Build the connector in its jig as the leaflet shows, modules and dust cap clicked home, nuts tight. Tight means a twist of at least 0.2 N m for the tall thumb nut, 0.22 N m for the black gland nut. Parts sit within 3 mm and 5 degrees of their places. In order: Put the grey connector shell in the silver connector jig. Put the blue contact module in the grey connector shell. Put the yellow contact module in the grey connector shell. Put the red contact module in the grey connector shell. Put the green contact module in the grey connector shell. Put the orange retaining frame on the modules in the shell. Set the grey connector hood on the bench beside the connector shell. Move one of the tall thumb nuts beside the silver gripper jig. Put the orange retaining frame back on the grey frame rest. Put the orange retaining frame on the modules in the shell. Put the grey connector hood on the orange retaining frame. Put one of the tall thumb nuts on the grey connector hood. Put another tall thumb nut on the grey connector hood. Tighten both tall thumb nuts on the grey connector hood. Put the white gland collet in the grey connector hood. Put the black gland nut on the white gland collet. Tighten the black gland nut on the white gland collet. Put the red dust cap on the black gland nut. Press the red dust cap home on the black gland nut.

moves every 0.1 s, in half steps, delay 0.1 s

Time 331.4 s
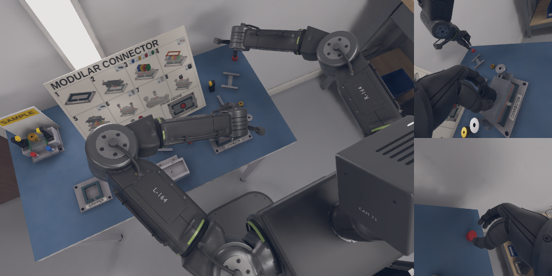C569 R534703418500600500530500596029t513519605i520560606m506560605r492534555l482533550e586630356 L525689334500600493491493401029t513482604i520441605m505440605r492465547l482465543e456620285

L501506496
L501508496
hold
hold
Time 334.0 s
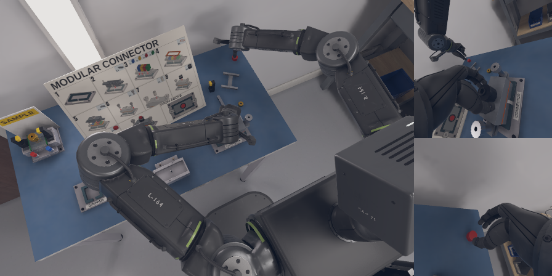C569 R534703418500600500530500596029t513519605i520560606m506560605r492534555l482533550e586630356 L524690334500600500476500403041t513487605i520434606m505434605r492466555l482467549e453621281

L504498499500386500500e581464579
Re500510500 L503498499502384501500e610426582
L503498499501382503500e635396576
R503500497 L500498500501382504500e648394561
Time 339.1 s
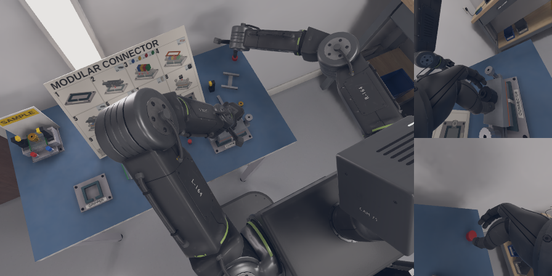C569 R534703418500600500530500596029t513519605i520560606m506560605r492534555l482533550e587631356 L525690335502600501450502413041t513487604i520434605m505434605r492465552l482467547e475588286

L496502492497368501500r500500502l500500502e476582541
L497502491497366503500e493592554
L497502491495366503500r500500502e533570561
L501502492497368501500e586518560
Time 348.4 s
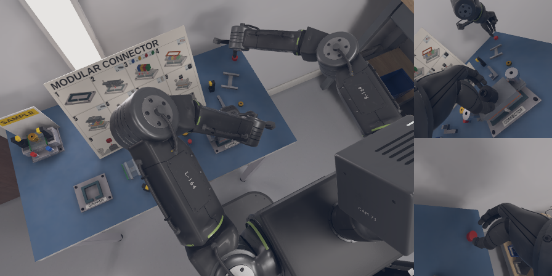C569 R534703418500600500530500596029t513519605i520560606m506560605r492534555l482533550e587631356 L524691335501600500545500411042t513488605i520434606m505434605r492466555l482467550e477601296

L502498494501364504500e606490537
L502498494499388502500t500495500i500506500m500505500e580496524
L501498496499430502500t500499500i500504500m500504500
Lt500496499i500502499m500502499
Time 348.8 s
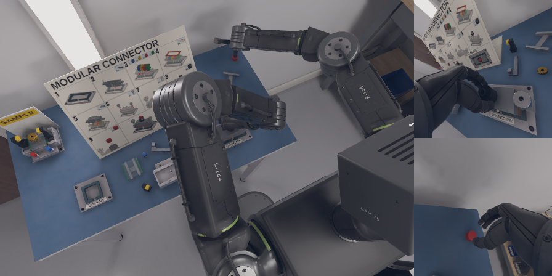C569 R535703418500600500530500596029t513519605i520560606m506560605r492534555l482533550e587631356 L525691334501600500594499466033t512484605i520439606m505438605r492466555l482467550e494599303

Lt501488497i499505498m500505498r500500498l500499498
Lt502481495i499508498m500508497l501500498
Lt503481495i499508498r500500497l501500498
L499498497500508500500t503481495i499510498m499509497l501500498
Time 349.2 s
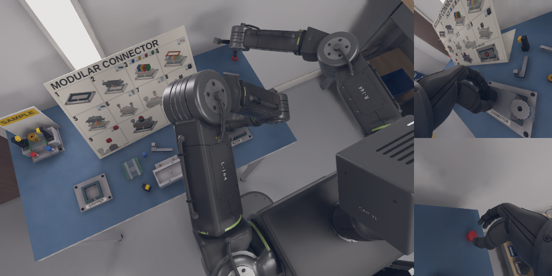C569 R534703418500600500530500596029t513519605i520560606m506560605r492534555l482533550e587631356 L525691334500600500598500480030t512482604i520440605m506440605r492466554l482467549e497598303

L497498497500544500500r500500498e466508495
L499498497500586500500r500500498l500500498
L499498497500616500500r500500498l500500498
L499498497500628500500e420488461
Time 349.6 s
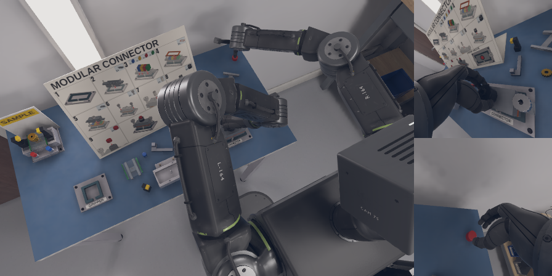C569 R535703418500600500530500596029t513519605i520560606m506560605r492534555l482533550e587631356 L525691334500600500591500459029t513482604i520440605m505441605r492466552l483467546e493599302

L501498496500634500500t500481495m500507498r500500498l500500498e385520454
L501498496500634500500e369532443
L499498497501634498500
L499498497503634499500r499499498l500499499e414498434
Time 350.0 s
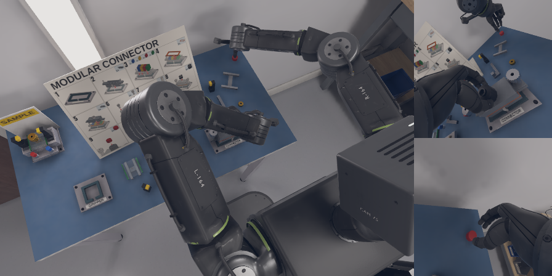C569 R534703418500600500530500596029t513519605i520560606m506560605r492534555l482533550e587631356 L525691334500600499537499407029t513482604i520440605m505441605r492466549l482467544e477600295

L499498496503636499500e455468443
L499498496503632499500
L499498497501610498500
L499496497501586498500
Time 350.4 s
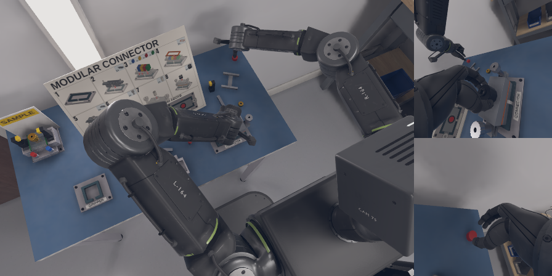C569 R534703418500600500530500596029t513519605i520560606m506560605r492534555l482533550e587631356 L525691334499600500461500408029t513482604i520440605m505441605r491465548l482466543e467596286

L499496497500570500500
L501496498500562500500e534478513
L501496498500572500500
L499498496497596501500
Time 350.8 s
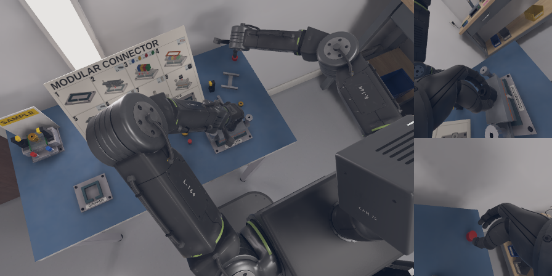C569 R534703418500600500530500596029t513519605i520560606m506560605r492534555l482533550e587631356 L525690334500600501423501436029t513482604i520440605m505441605r491465548l482466543e472591286

L499500496497616501500e497546528
L501498498500628500500e483576534
L499498497499608502500t500490498i499505499m500504499r500499500e477580530
L496500499499566502500t500499500i500499500m500499500r500500499
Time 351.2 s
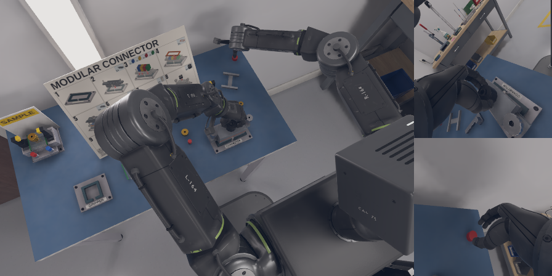C569 R534703418500600500529500596029t513519605i520560606m506560605r492534555l482533550e587631356 L525691334501600500400501493029t513482604i520441605m505441605r491465548l482466543e472596290

L496500499499504502500t500501500i500499500m500499500r500501500e478528497
L499500497500440500500t500502500i500499500m500498500r500501500e475492475
L501498496500396500500t500502500i500499500m500498500
L501498498501374498500t500502500i500497500m500498500r500499500
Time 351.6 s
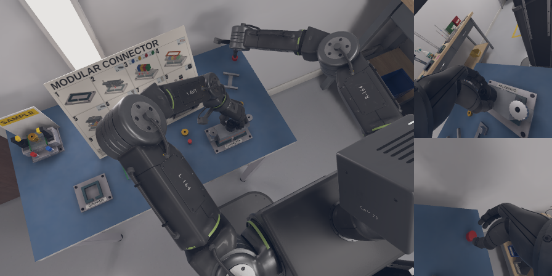C569 R535703418500600500530500596029t513519605i520560606m506560605r492534555l482533550e587630356 L525691334499600500400500509033t512484604i520438605m504439605r492466548l482466543e468602290

L501496498503376499500t500504500i500496500m500496500r500500502l500501503
L500496500503388499500t500503500r500500504
L498498499502400501500m501498500e544454500
L498498499500398500500l500500504e538472506
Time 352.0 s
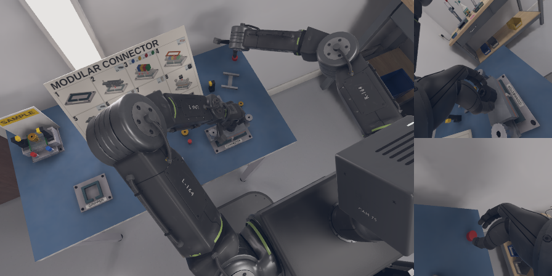C569 R534703418500600500530500596029t513519605i520560606m506560605r492534555l482533550e587631356 L525691334501600500418500443040t512487604i520435605m504435605r492466550l482467545e472591286

L496500499499386502500r500500502e519498513
L497502497499376502500e497532522
L496502492499370502500r500500502e479568533
L497502491497368501500r500500502l501500501e483592547
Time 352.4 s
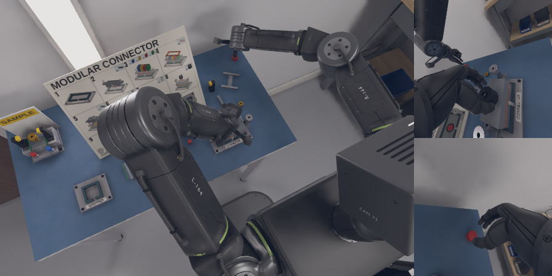C569 R534703418500600500530500596029t513519605i520560606m506560605r492534555l482533550e587631356 L525690335502600501469501405041t512488604i520434605m505434605r492466553l482467549e476589288

L496500492497366501500e513582557
L498500493497366503500r500500502e566538562
L502500494497366503500e610492555
L504500495499366502500t500495500i500505500m500505500e613488547
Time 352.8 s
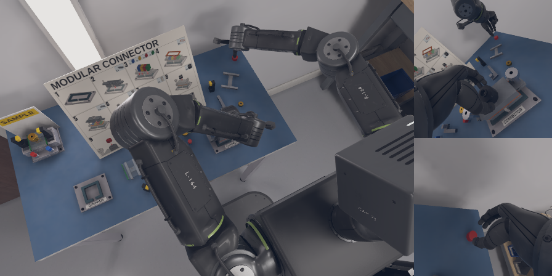C569 R534703418500600500530500596029t513519605i520560606m506560605r492534555l482533550e587631356 L524691334501600500545499411041t512488604i520434605m506434605r492466555l482467550e477601296

L504498495501366503500e604492536
L504498495501388503500t500495500i500505500m500505500e580496524
L501498496499430502500t501499500i500501500m500501500
L501498498t501493499i500502499m500503499r500500499l500500499
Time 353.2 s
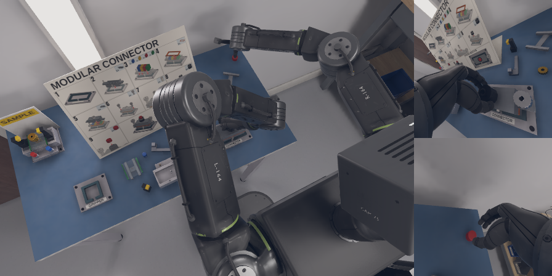C569 R535703418500600500530500596029t513519605i520560606m506560605r492534555l482533550e587631356 L525691334500600500594500466033t512484604i520439605m506439605r492466556l482467550e494599303

Lt501486497i499506499m500506498r500500497l500500498
Lt502482496i499508498m499508497
Ll501500498
Lt502481495i499510498m500509497r500500498l501500498
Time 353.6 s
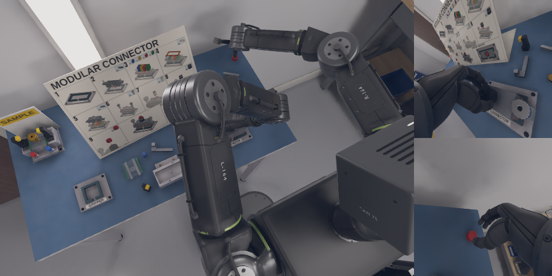C569 R534703418500600500530500596029t513519605i520560606m506560605r492534555l482533550e587631356 L525691334500600500598500480029t512482604i520440605m505441605r492466553l482467548e497599303

Lr500500498
Lr500500498l500500498
L498498499r500500498l500500498
hold
Lr500500498l500500498
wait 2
L499500497500544500500r500499499l500499499e468508496
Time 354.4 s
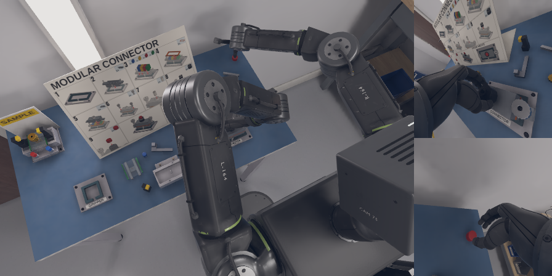C569 R534703418500600500530500596029t513519605i520560606m506560605r492534555l482533550e587631356 L525691334500600500598500480029t512482604i520440605m506441605r492466549l482467544e497599303

L498500499500588500500
L499500497500620500500
L499500497500630500500
L501500496501634498500m499508498r499499499l500499500e387518453
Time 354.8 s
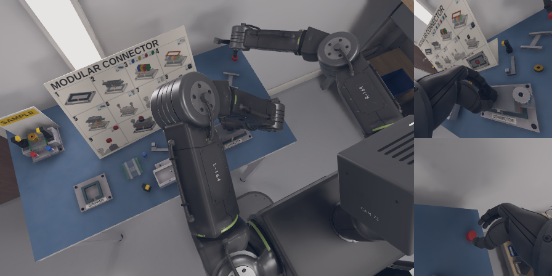C569 R534703418500600500530500596029t513519605i520560606m506560605r492534555l482533550e587631356 L524691334500600500583500444029t512482604i520441605m506441605r492466548l482466543e490598301

L501498496501634498500e369532443
L499498497503634499500
L499498497503634499500e402516432
L501500496502636501500
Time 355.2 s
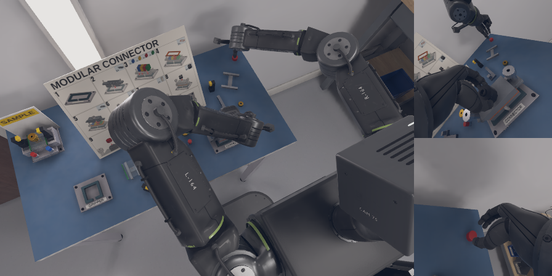C569 R534703418500600500530500596029t513519605i520560606m506560605r492534555l482533550e587631356 L525691334500600499519499402029t513482604i520441605m505442605r491465547l482465543e472600293

L501498496502630501500e480464458
L499498497501604498500
L499498497501574498500
L499498497501552498500
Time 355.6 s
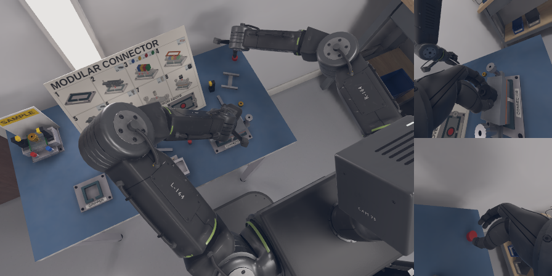C569 R534703418500600500530500596029t513519605i520560606m506560605r492534555l482533550e587631356 L525691334499600500447500415029t513482604i520440605m505441605r491465547l482465543e466596285

L499498497500544500500t500482496r500499499
L500498500501540498500
L501498498500540500500e525486512
L501498498500550500500t499484496i499509498m501507498
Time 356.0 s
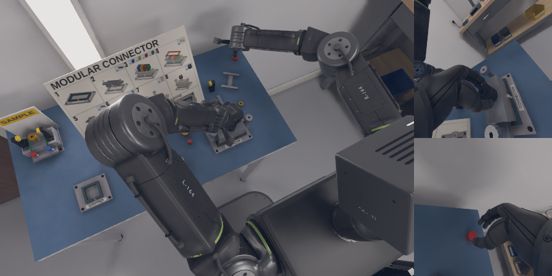C569 R534703418500600500530500596029t513519605i520560606m506560605r492534555l482533550e587631356 L525691334500600500425500434029t513482604i520440605m505441605r491464547l482465543e471591286

L499500497499580502500t499484496i499508498m501506498e505520518
L499498496499608502500t499485496m500505498e498540527
L499498496499626502500t500486497i500507499e487566534
L499498497499614502500t500492498i500504499m500503499e481578534
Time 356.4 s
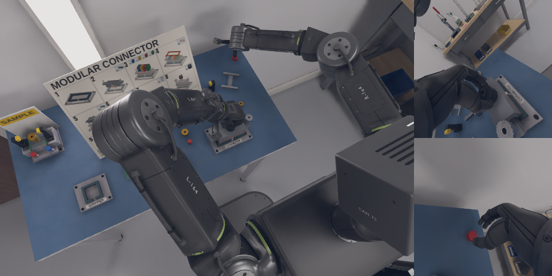C569 R534703418500600500530500596029t513519605i520560606m506560605r492534555l482533550e587631356 L525691334501600501404501471029t512482604i520440605m505441605r491464547l482465543e473593288

L496500499499574502500t501498500i500501500m501501500
L496500499500518500500t501501500i499499500m501500500e478538503
L499500497500454500500t500502500i499499500m500499500
L499500497500406500500t500502500i500499500m500499500
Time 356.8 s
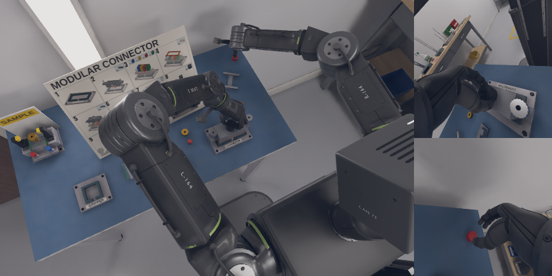C569 R534703418500600500530500596029t513519605i520560606m506560605r492534555l482533550e587630356 L525691334500600500402500519031t512483604i520439606m506440606r491464547l482465543e470602292

L501498498500378500500t500503500i500498500m500498500
L501498498503372499500t500504500i500495500m500495500r500501502l500501502
L503496499503378499500m500495499r500501503l501502503
L499498497503388499500t501502500i500498500m500497500r500503504l501502505e543452497
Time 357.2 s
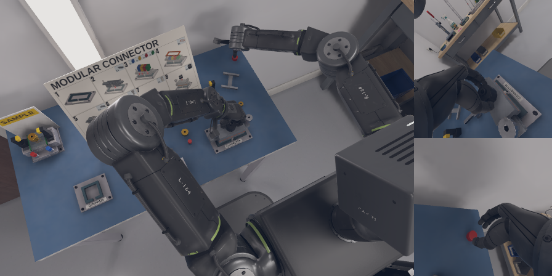C569 R534703418500600500530500596029t513519605i520560606m506560605r492534555l482533550e587631356 L525691334500600499408500460037t512486604i520436606m506437606r491464547l482465543e470594287

L498498499502388501500t501500500r500501505e537470504
L494500498500380500500e517500512
L495502496499370502500r500500503e494536523
L494502494499366504500l500500502e476572534
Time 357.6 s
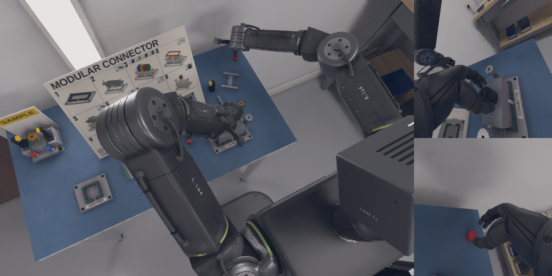C569 R534703418500600500530500596029t513519605i520560606m506560605r492534555l482533550e587631356 L525691335502600501453502412042t512488604i520434606m506433606r491466553l482467548e476588287

L494502492497366503500r500500502e484594548
L495502490495366503500
L497502489495366503500e571530559
L499500491497366503500i500501500m500501500e615484552
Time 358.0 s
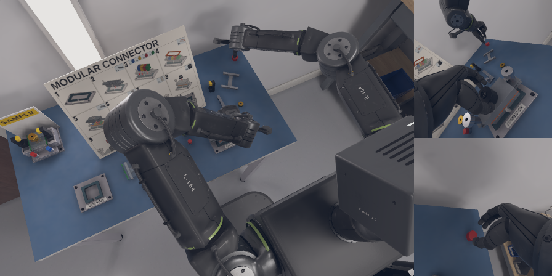C569 R534703418500600500530500596029t513519605i520560606m506560605r492534555l482533550e587631356 L525691335502600501529500404042t512488604i520434606m506434606r491466555l482467550e474601294

L502498494499364504500t500495500i500505500m500506500e613486545
L502496494501364504500i500505500e604490536
L500498494499392504500t500495500i500505500m500506500e578498525
L498498493499434504500t500496500i500504500
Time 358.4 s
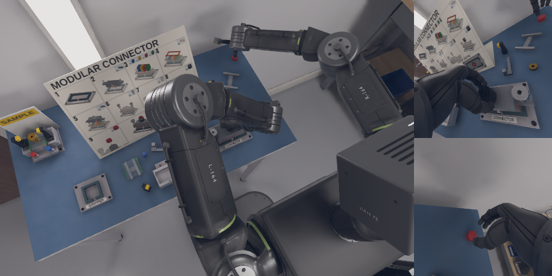C569 R535703418500600500530500596029t513519605i520560606m506560605r492534555l482533550e587631356 L525691335502600500588499453035t513485604i520438606m506438606r491466555l482467550e491599302

Lt501500500i500501500m499502499
Lt501493499i500504499m499505498r500500499l500500499
Lt502485497i499507498m499508497r500500497l501500498
Lt502480495i499510497m500509497
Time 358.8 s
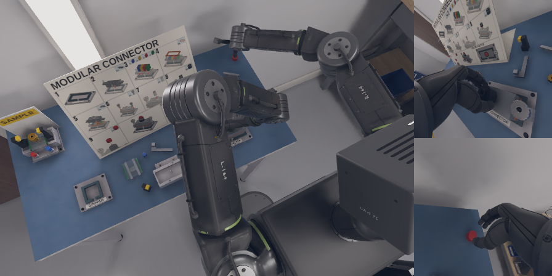C569 R534703418500600500530500596029t513519605i520560606m506560605r492534555l482533550e587631356 L525691334500600500598500480032t512484604i520440606m505440605r491466555l482467550e497599303

L501498498500510500500l501500498
L499498497500548500500t502480495i499510498m500509497r500500498l501500498e463508492
L499498497500590500500r500500498
L499498497501618498500r500500498l500500498
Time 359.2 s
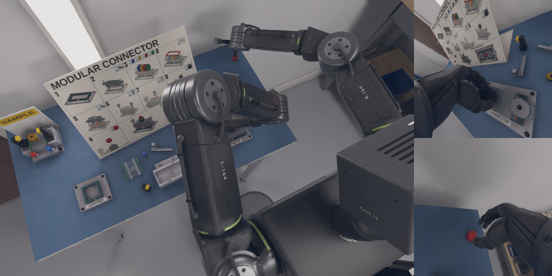C569 R534703418500600500530500596029t513519605i520560606m506560605r492534555l482533550e587631356 L525691334500600500596500472029t513482604i520441605m505441605r492466552l483467547e496599303

L499498497500630500500r500500498l500500498
L501498496500634500500e385518454
L499498496500634500500t500482496i498509498m500507498r500499498l500499498
L499498497503634499500t500484496i498508498
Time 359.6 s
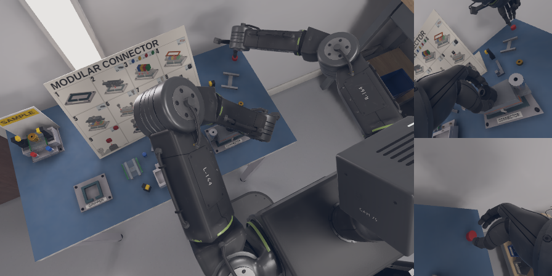C569 R534703418500600500530500596029t513519605i520560606m506560605r492534555l482533550e587631356 L525691334500600499553499415029t513483604i520441605m505441605r492466550l482467545e483598297

L497498495503634499500m500506498r500499498e401514430
L499498496503636499500t499486497i499507498l500499499
L499498497501628498500m501505499r500499499e480466460
L497496497501602498500t499485496i499509498m501507498
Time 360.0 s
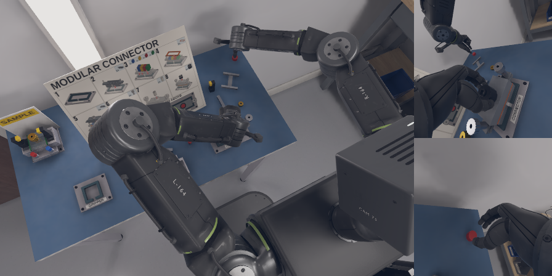C569 R534703418500600500530500596029t513519605i520560606m506560605r492534555l482533550e587631356 L525691334499600499477499403029t514482604i520440605m505441605r492465548l482466544e465600287

L497496497501572498500t499482496i499511498m500508498
L499498497501552498500t499482495m500509497r499499499
L498498499501544498500i498511497
L500496500501544498500t499484496e537476514
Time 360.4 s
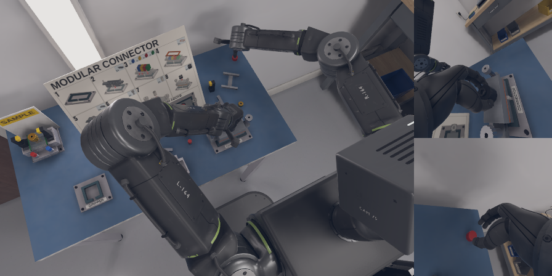C569 R534703418500600500530500596029t513519605i520560606m506560605r492534555l482533550e587631356 L525691334500600500433500426029t513482604i520440606m505441605r492464547l482465543e468593285

L500496500500544500500t499487497i498508498m500507498e525490512
L499498497499566502500i499508498
L499498496499596504500m500506498e503526522
L499498497499620502500e492552531
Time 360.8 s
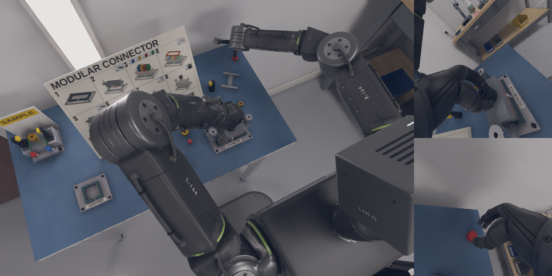C569 R534703418500600500530500596029t513519605i520560606m506560605r492534555l482533550e587631356 L525691334501600500414501449029t513483604i520441605m505441605r491464547l482465543e473591287

L499498497500628500500t499488498i499506499m500505499e482580536
L496498499500596500500t500495499i500502499m500502499e481574527
L496500499501550503500t501500500i500499500m500499500e481552513
L498500499501482503500t500501500i500499500m500499500
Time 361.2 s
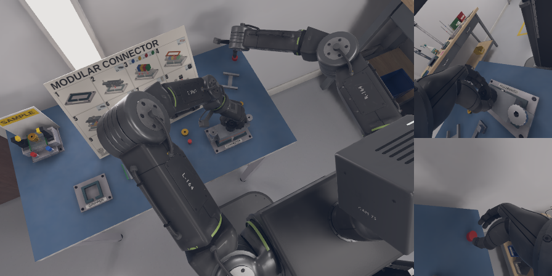C569 R534703418500600500530500596029t513519605i520560606m506560605r492534555l482533550e587631356 L525691334501600500401501514030t513483604i520440605m505440606r491464547l482465543e471601292

L499500497500426500500t500503500i500499500m500499500
L499498497501388498500t500503500i499499500m500498500
L499498497501374498500t500505500i499496500m500495500r500500501
L501496498501380498500t500503500i500496500m500495499l501502502
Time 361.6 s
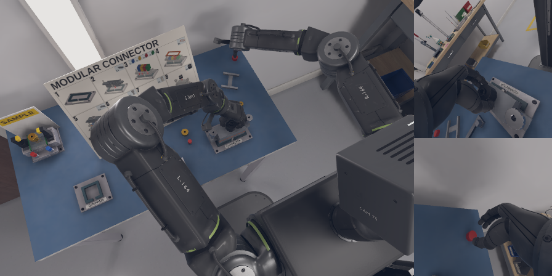C569 R534703418500600500530500596029t513519605i520560606m506560605r492534555l482533550e587631356 L525691334500600500401500487035t513485604i520438605m505438606r491464547l482465543e468599289

L501498498501392498500r500502505l500501504
L498498499502404501500m500499500r500501503l500501503e542460501
L498498499502400501500r501502504e534478507
L498500499499386502500r501502503l500500501e514506515
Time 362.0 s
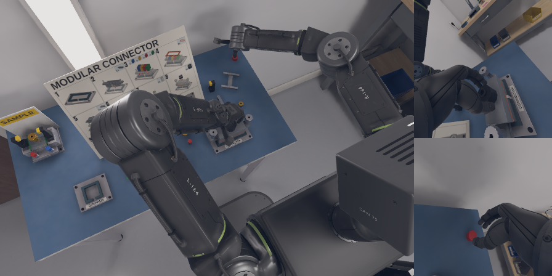C569 R534703418500600500530500596029t513519605i520560606m506560605r492534555l482533550e587631356 L525691334501600500430501429042t513488604i520434605m505433605r491466551l482467546e474589286

L497500497499374502500e490540524
L498502493497368501500t500499500r500500502l500500501e476578536
L497502491497368503500r499499502l501500503e486594548
L497502491497368503500e521578557
